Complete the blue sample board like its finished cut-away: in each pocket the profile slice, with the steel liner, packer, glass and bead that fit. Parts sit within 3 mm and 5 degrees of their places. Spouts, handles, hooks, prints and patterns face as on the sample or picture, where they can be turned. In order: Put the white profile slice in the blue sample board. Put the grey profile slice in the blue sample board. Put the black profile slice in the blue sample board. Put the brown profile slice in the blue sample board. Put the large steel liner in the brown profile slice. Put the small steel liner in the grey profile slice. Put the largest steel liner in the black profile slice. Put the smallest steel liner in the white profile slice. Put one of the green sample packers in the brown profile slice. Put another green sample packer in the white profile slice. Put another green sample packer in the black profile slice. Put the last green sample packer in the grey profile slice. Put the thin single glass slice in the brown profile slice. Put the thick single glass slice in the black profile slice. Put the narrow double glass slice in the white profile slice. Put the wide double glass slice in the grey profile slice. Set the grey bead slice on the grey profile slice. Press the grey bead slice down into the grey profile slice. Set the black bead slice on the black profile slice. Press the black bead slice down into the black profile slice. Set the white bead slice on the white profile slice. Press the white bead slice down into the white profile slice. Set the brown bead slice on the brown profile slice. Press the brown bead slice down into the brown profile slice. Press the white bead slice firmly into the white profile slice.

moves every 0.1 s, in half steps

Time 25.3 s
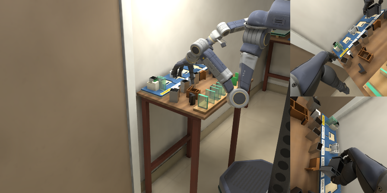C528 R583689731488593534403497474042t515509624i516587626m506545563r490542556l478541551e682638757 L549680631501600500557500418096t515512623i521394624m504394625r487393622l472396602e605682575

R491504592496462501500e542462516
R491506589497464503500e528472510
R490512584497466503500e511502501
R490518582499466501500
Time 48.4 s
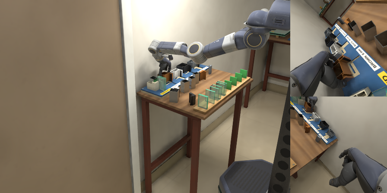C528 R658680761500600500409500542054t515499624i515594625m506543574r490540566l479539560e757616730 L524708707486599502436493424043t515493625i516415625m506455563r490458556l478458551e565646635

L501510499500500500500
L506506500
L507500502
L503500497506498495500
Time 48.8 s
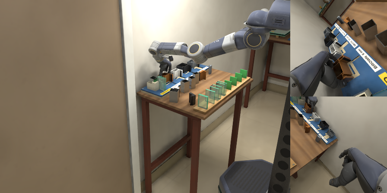C528 R658680761500600500409500542054t515499624i515594625m506543574r490540566l479539560e757616730 L525709708486599503436493424043t515493625i516415625m506455563r490458556l478458551e566646636

L497502494512498492500
L497502494510498496500
L497500497507500502500
L500502494509500510500
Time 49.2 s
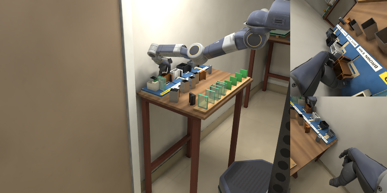C528 R658680761500600500409500542054t515499624i515594625m506543574r490540566l479539560e757616730 L524710708487599510436499423043t515493625i516415625m506455563r490458556l478458551e566647634

L505504490515500516500
L508506491
L503504495
hold
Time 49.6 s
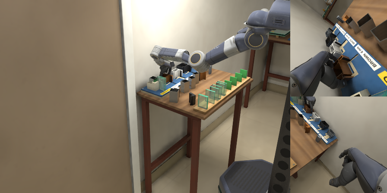C528 R658680760500600500409500542054t515499624i515594625m506543574r490540566l479539560e757616730 L525711707481597515436500423043t515493625i516415625m506455563r490458556l478458551e567655626

hold
hold
hold
Lt502477498i501523497r500499500
Lt501492500i500508500
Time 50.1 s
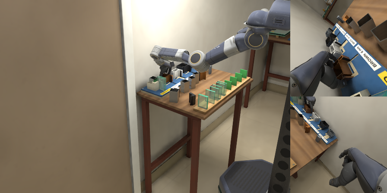C528 R658680761500600500409500542054t515499624i515594625m506543574r490540566l479539560e757616730 L525711707482597515436500423043t515493625i515415625m506455563r490458556l478458551e567655626

L500498497t500501500i500499500r500501500
Lt500502500i501498500r500501500
Lt500503500i501497500
Lt500504500i500497500
Lt500505500i500494500m500501505r500500503l501502502
Li499495500m500500506r500501504l500501503
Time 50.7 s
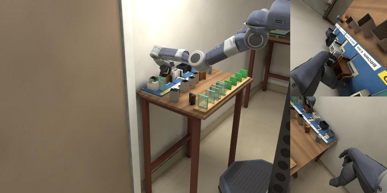C528 R658680761500600500409500542054t515499624i515594625m506543574r490540566l479539560e757616730 L524711707481597515436500423051t515499625i516409625m506456564r490458557l478458551e566655626

Lt500502500m500500506r500501508l501502506
L503488497500492500500m500500506l500501504e495498486
L504474496501484501500m500501505
L509462489503474503500r500500502l500500502
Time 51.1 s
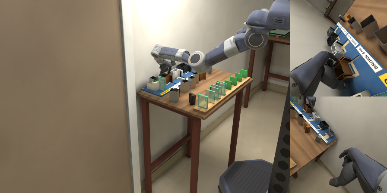C528 R658680761500600500409500542054t515499624i515594625m506543574r490540566l479539560e757616730 L525709707480597514441499420054t515501625i515406625m506456572r490460564l478460557e566655623

L518456484504466504500t500497500i500504500m500500502r500500502l500501503
L524458479503464506500t500489500i500512500
L528462475501464504500i500512500
L533468473501464504500t500490500i500511500
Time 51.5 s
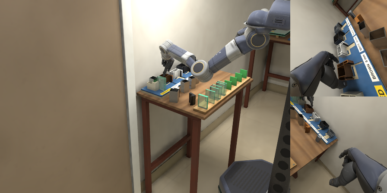C528 R658680760500600500409500542054t515499624i515594625m506543574r490540566l479539560e757616730 L529700703473596509464499407041t515492625i515416625m506456574r490460566l478461559e569663610

L536472471501464504500t500498500i500505500
L539478468501464504500t500498500i500503500
L539482465501464504500t500498500
L539486465501464504500
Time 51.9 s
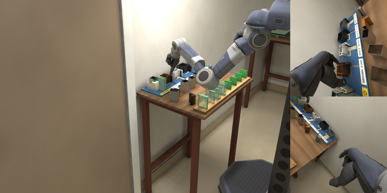C528 R658680761500600500409500542054t515499624i515594625m506543574r490540566l479539560e757616730 L536695696468595502490499401035t515489625i515421625m506456574r490460566l478461560e575670601

L540490467501464504500t500497500e532528479
L540494467500464506500t500496499i500506499r500500499
L539496465500464506500t500498500i500501500r500501500
L539500465498462504500t500495500i500505500r500500499
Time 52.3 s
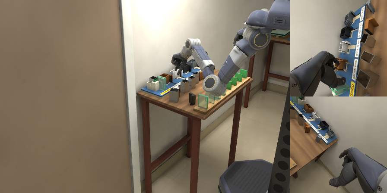C528 R658680761500600500409500542054t515499624i515594625m506543574r490540566l479539560e757616730 L545694688465593494517500401029t515485624i515424625m506456574r490460566l478461560e583677597

L537504464498462504500t500501500i500497500r500500501
L536510465497464505500i500498500
L534514466497466505500
L527516476498470504500
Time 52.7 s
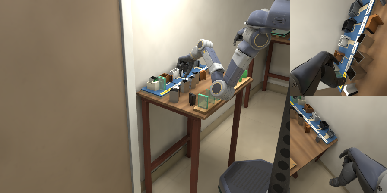C528 R658680761500600500409500542054t515499624i515594625m506543574r490540566l479539560e757616730 L553696681465592483543500410031t515485624i515422625m506456574r490460567l478461560e593683598

L518518484497476503500r500500499
L510516491497486503500e508504503
L503510495499492501500
L500506494500496500500
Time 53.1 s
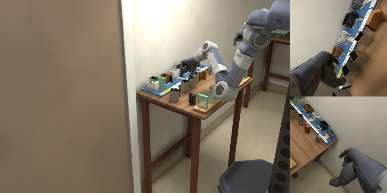C528 R658680761500600500409500542054t515499624i515594625m506543574r490540566l479539560e757616730 L555699679465591478554500416031t515485624i515422625m506456574r490460566l478461560e596685598

hold
hold
hold
hold
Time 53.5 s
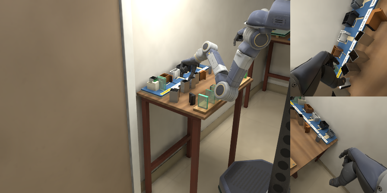C528 R658680761500600500409500542054t515499624i515594625m506543574r490540566l479539560e757616730 L555699678466591478555500416031t515485624i515422625m506456574r490460566l478461560e597685598

L500516500
L499532501t500499500i500501500
L499538499t500494500i500505500m500500499l501499499
L500534497t500496500i500503500m500500501l501500500
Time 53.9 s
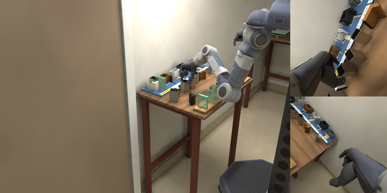C528 R658680761500600500409500542054t515499624i515594625m506543574r490540566l479539560e757616730 L555706679466591477555500416027t515483624i515424625m506456574r490460566l479461559e600687597

L500522497t500495500i500505500
L501510499t500496500i500505500m500500501
hold
L500500497t500496500i500505500
Lt500496500i499500500
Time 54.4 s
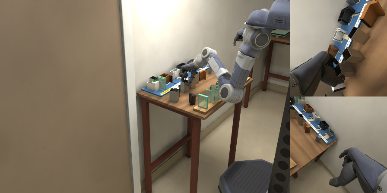C528 R658680761500600500409500542054t515499624i515594625m506543574r490540566l479539560e757616730 L555708679466591478555500416021t515479624i515428625m506457575r490460566l479461560e603687597

Lt500498500i500503500
Lt500490498i501511498m500500498r500500498l500499498
Lt501483496i503520495m500500497r500500497l500500497
L500498497t501480495i503521494m500500497
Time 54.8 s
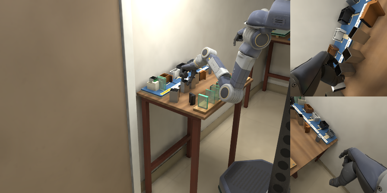C528 R658680761500600500409500542054t515499624i515594625m506543574r490540566l479539560e757616730 L555708679466591478555500416018t515477624i515430625m506457572r490460564l479461557e603687597

L500488497500508500500t501478494i503522493m500500497r500500497l501500497
L500476500497518500500m500500497r500500497
L496462504496526501500m500500497l501499498
L491454508496532501500t502478494i503521494m500500497r500500497l500500498e448476490
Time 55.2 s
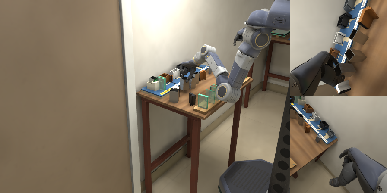C528 R658680761500600500409500542054t515499624i515594625m506543574r490540566l479539560e757616730 L554702680462591481542498409018t515477624i515431625m506457569r490460561l479460555e599686596

L487454512496536501500e441470491
L481458515496536501500m500500497r500499497l500500498e441468494
L478464520496536504500e442466498
L475466523496536504500m500500497l500499498
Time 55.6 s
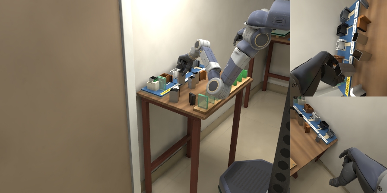C528 R658680761500600500409500542054t515499624i515594625m506543574r490540566l479539560e757616730 L550694684456589489515495401018t515476624i516431625m506457566r491459558l479460553e586679595

L472472525497536503500r499499498
L469476528497536503500
L469480528497536503500m500499498r499499499l500499499
L469482528498536504500
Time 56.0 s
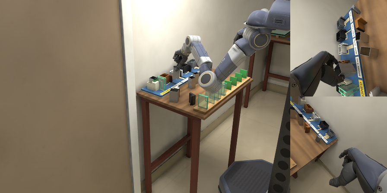C528 R658680761500600500409500542054t515499624i515594625m506543574r490540566l479539560e757616730 L543689691452588499488492401018t515476624i516431625m506456563r490458556l478459551e576671597

L469486531497536505500
L466488531497536505500
L466492531498536504500
L466494531500536506500
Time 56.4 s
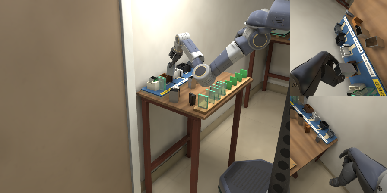C528 R658680761500600500409500542054t515499624i515594625m506543574r490540566l479539560e757616730 L535687699450586510463489408018t515476624i516431625m506456562r490458556l478459551e569663600

L466496531500536506500
L467498529500536506500
L473502524500530506500e483472526
L481504517501524504500
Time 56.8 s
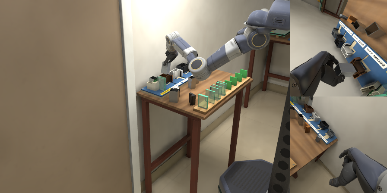C528 R658680761500600500409500542054t515499624i515594625m506543574r490540566l479539560e757616730 L528687706451585521442487420018t515476624i516431625m506456562r490458556l478459551e564657606

L488506508500516503500
L494504503500508503500
hold
L500500497
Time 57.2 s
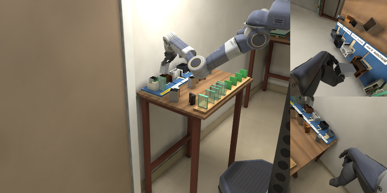C528 R658680761500600500409500542054t515499624i515594625m506543574r490540566l479539560e757616730 L527688707451584524438486423018t515476624i516431625m506456562r490458556l478459551e564655608

L500500497500500500500
hold
hold
hold
L502510496504502502500
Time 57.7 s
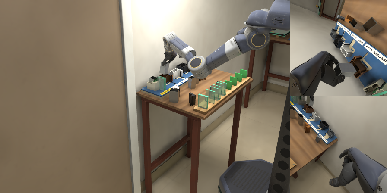C528 R658680761500600500409500542054t515499624i515594625m506543574r490540566l479539560e757616730 L527688707451584524438486423018t515476624i516431625m506456562r490458556l478459551e564656608

L503520495507502505500
L503518495
L504510499
L505504503
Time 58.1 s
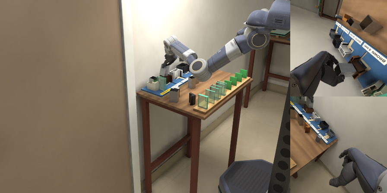C528 R658680761500600500409500542054t515499624i515594625m506543574r490540566l479539560e757616730 L527692707450582527437487423018t515476624i516431625m506456562r490458556l478459551e566659607

L505502503503500497500
L497500494512502489500
L491500484522502483500
L494502481518500487500
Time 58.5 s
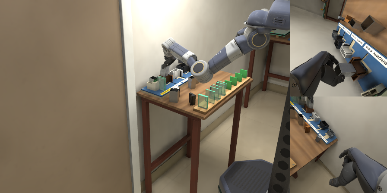C528 R658680761500600500409500542054t515499624i515594625m506543574r490540566l479539560e757616730 L527693707456583534436498423018t515476624i516431625m506456562r490458556l478459551e568662606

L499500487505500493500
L496500498491500490500
L488502508483500481500
L490508509487500485500t503478494m500499500r500499499l500499500
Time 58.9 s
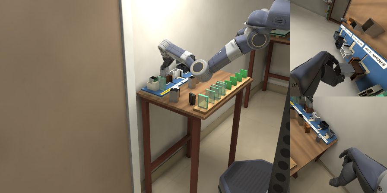C528 R658680760500600500409500542054t515499624i515594625m506543574r490540566l479539560e757616730 L526694706464588531436501423018t515476624i516431625m506456562r490458556l478459551e566659609

L496516504495500494500
L499530499
L500536497
L502534496e505508503
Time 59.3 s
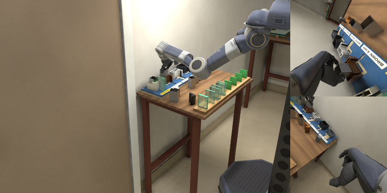C528 R658680761500600500409500542054t515499624i515594625m506543574r490540566l479539560e757616730 L525700707467590529436501423019t516477624i516431625m506455562r490457556l478458551e566659612

L500526497e501504501
L500518497
L501510499
L501504499
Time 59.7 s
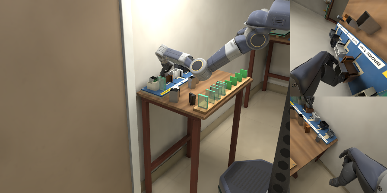C528 R658680761500600500409500542054t515499624i515594625m506543574r490540566l479539560e757616730 L525705707467590529436501423019t516476624i516431625m506455562r490457556l478458551e567660612

hold
L502500496
hold
Lt502484496i502516496
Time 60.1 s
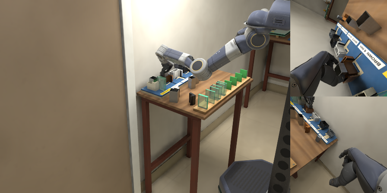C528 R658680761500600500409500542054t515499624i515594625m506543574r490540566l479539560e757616730 L525705707467590529436501423018t516476624i515430625m506455562r490457556l478458551e567660612

Lt500494499i500506499
Lt500501500i500499500
Lt500502500i500498500
L500498497t501503500i501497500
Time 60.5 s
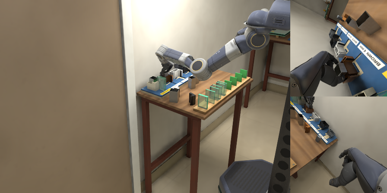C528 R658680761500600500409500542054t515499624i515594625m506543574r490540566l479539560e757616730 L525705707467590529436501423021t515478624i515428626m506455562r490457556l478458551e567660612

Lt500504500i500497500
Lt500506500i500495500m500501505r500501504l501502503
Lt499504500m500502507r500501503l500501503
L501498499m500501508r500502507l500501504
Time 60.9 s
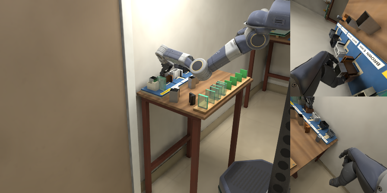C528 R658680761500600500409500542054t515499624i515594625m506543574r490540566l479539560e757616730 L525705707467590529436501423028t515483624i515423626m506456566r490458558l478459553e567660612

Lm500501507r500501504l500501502
L503498500m500500505l501502504
Lr500500502
L501498499r500500502l501501503
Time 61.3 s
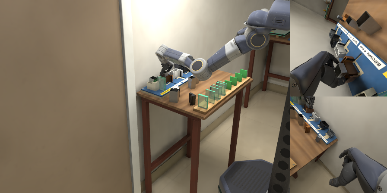C528 R658680761500600500409500542054t515499624i515594625m506543574r490540566l479539560e757616730 L525705707467590529436501423029t515484624i515423626m506457574r490459563l478461557e567660612

Lr500500502
Lr500500502l500500502
R491498490500498500500t500508500i500491500 L502488496499496499500r500500502
R472498474500492500500t500512500i500487500e482498524 L502470496499488496500
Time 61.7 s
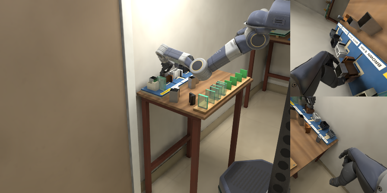C528 R657680759500600500409500541048t515503625i515589625m506543574r490540566l479539560e757616730 L525703707467590527438501421029t515484624i515423626m506456574r490459566l478461559e567660612

R448500458500486500500t500512500i500487500e464498543 L504450486497480494500
R431500444500480500500t500511500i500494500e447502558 L509434474496474493500e495496486
R420500435500476500500t500503500i500495500e433508566 L512430460495468491500e492490459
R415502432500476500500t500502500i500496500e421512568 L517438447493466490500e490486447
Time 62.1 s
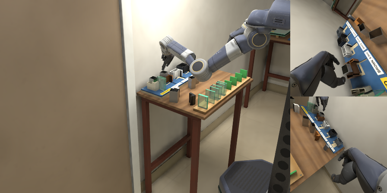C528 R641680748501600499404501526032t515514625i515579625m506543574r490540566l479539560e746616742 L527690700467593517456501410029t515484624i515423626m506456574r490459566l478461560e566658605

R415502432500478500500t500502500e410514567 L520448436495466488500
R416502433501478501500t500503500e405518559 L522454432495468488500
R419504433501476501500i500497500e400520550 L524464428496468487500
R419504433499476501500t500509499i501490499m500500498r500500498l500500498e393514542 L524468428496468487500
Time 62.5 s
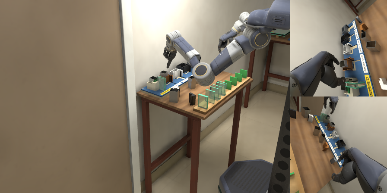C528 R623681733500600500400501509028t515516625i515575625m506543574r490540566l479539560e726620755 L532680685472596507479501402029t515484624i515423626m506456574r490459566l478461560e567658593

R419506433499476501500t500503500i500497500m500500499r500499500l500499500e388512534 L524474425496466487500
R416506433501476501500t499500500i500503500m499500500r500500501e385516525 L524478422498466489500
R416508433501476501500t500497500m500500501r500500501l500500501e384516515 L524482422499468487500
R419510433499478501500e389514505 L526486421499468487500
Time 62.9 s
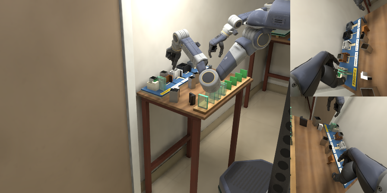C528 R604683719501600500400501491026t515518624i515576625m506543574r490540566l479539560e701623760 L537676668480598500504501400029t515484624i515423626m506456574r490459566l478461560e573662582

R420512435499478501500e391514495 L524488419499468487500
R420512435501476501500e390516486 L524490419501468489500
R420514435501476501500e395514479 L526494421501468489500
R420518435499476501500e402516472 L526498421502468487500
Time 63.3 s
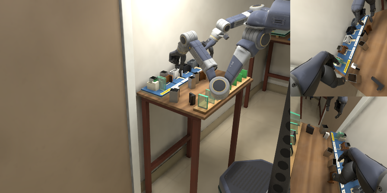C528 R586686705501600500404501474027t515518624i515576625m506543574r490540566l478539560e678625758 L542675651489599498529501404029t515484624i515423626m506456574r490459566l478461560e583667572

R420524438499478501500e406520464 L526502421502466487500
R421532439500478503500e410524457 L526506421503466489500
R435536448500478503500 L524512428503470489500
R454538461501482501500 L519514443503476492500
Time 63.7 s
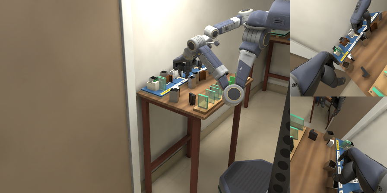C528 R570694693501600500409500458027t515518624i515576625m506543574r490540566l478539560e658630749 L547677634498600500551501414029t515484624i515423626m506456574r490459566l478461560e597674567

R472534477501488501500 L515514463500484494500
R489526491499494501500 L510514481500490497500
R499514499499498501500 L506510492500494497500
hold
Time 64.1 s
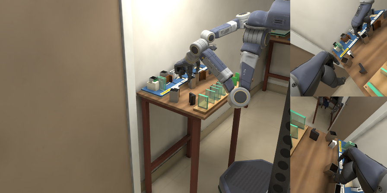C528 R567699690501600499411500454027t515518624i515576625m506543574r490540566l478539560e654634746 L549680630501600500557500418029t515484624i515423626m506456574r490459566l478461560e604678567

R501500501
hold
hold
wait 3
R506498500
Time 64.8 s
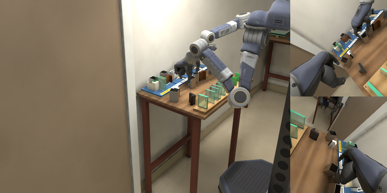C528 R567699691500600499411500454027t515518624i515576625m506543574r490540566l478539560e654635746 L548680630501600500557500418029t515484624i515423626m506456574r490459566l478461560e604677567

R507498502 L503500500
hold
hold
R503500500
hold
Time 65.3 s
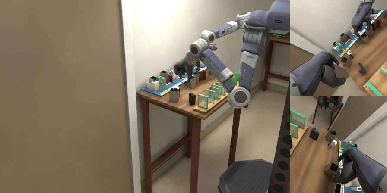C528 R567699691500600500411500454027t515518624i515576625m506543574r490540566l478539560e655635746 L548680630501600500557500418029t515484624i515423626m506456574r490459566l478461560e604677567

R501508501501498501500
R500524500
R501536499t500503500i500498500e496514493
R501536499t500508499i500493499m500500499r500500498l500500499
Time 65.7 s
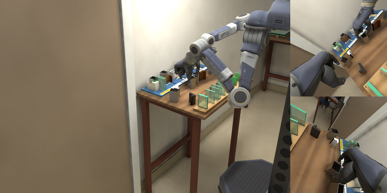C528 R567704691500600500412500453025t515519624i515576625m506543574r490540566l478539560e654637745 L548680630501600500557500418029t515484624i515423626m506456574r490459566l478461560e604677567

R503526500t500505500i500495500m500500501r500501500l501500500
R503516500t500504500i500496500r500500501
R503506500t500502501i500497501m500500501r500500501l500500501
Rt500503500i500496500
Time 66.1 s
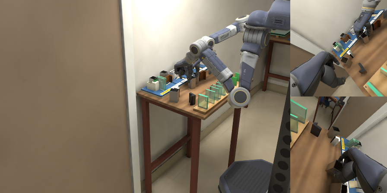C528 R567708691500600500412500453017t515524624i515570625m506543575r490540566l479539560e654639744 L548680630501600500557500418029t515484624i515423626m506456574r490459566l478461560e604677567

Rt500503500i500496500
Rt500501500i500499500
Rt500506499i500493499m500500499r500500499l501500499
Rt501513497i502486497m500500497r500500497l501500497
Rt502519495i503481494
R503484500m500500497r500500497
R503462500t501520494i502481494m500500497r500500497l501500497
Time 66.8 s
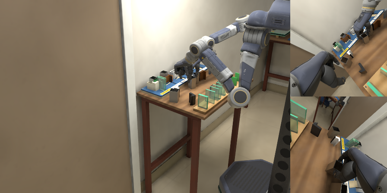C528 R567707691500600500412500453014t515526624i516567625m507543572r490540563l479539557e654638744 L548680630501600500557500418029t515484624i515423626m506456574r490459566l478461560e604677567

R504434504499508501500m500500497e505464514
R506410513497520503500t502520494i502482495m500500497r500500497e510452520
R508402530496528504500m500500497r500500497l500500498e520448525
R513410553494534503500e535454530
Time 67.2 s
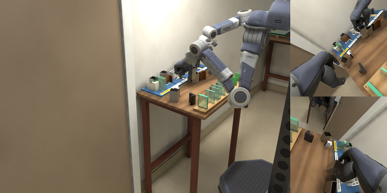C528 R567690694498600498406498465014t515527624i515568625m507543568r490540560l479539554e657629749 L548680630501600500557500418029t515484624i515423626m506456574r490459566l478461560e604677567

R516424572494536503500t502519495m500500497r500501497l500500498e544460531
R518440583494536505500e549472528
R519452593494536505500i502481494m500500497l500501498e557482527
R520464597496536504500e555490523
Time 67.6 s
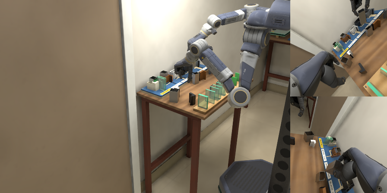C528 R570676712494600495401493492014t515527624i515568625m507543565r491541557l479539552e668623755 L548680630501600500557500418029t515484624i515423626m506456574r490459566l478461560e604677567

R520474600496536504500m500501498r499501499e556492520
R520482600497536505500e552498516
R520490603497536505500m500502499r499501499l500501499e549502513
R520498603497536505500e543504509
